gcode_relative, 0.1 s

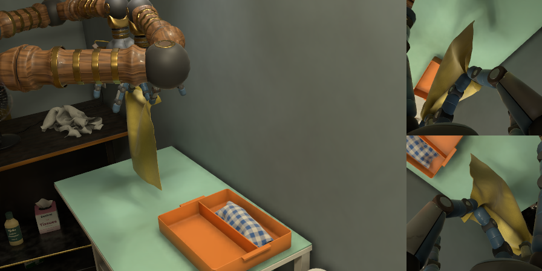R 583 -87 423, 1 1 -100, 1 100 1, 0, tips 0 -5 175, 121 0 175, 0 13 174, -115 0 177. L 579 98 422, 0 0 -100, 10 100 0, 0, tips 0 -3 175, 116 0 177, 0 -21 175, -116 0 177. Base. Camera 31 -1411 900, 44 80 -40, 86 -51 -7

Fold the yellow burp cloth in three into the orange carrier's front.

T1 G91 G1 X0.2 Y-22.5 Z1.3 A-0.1 B0.2 C0.2 S0.0
T2 G91 G1 X-0.1 Y-22.7 Z1.9 A0.2 B0.0 C0.3 S0.0
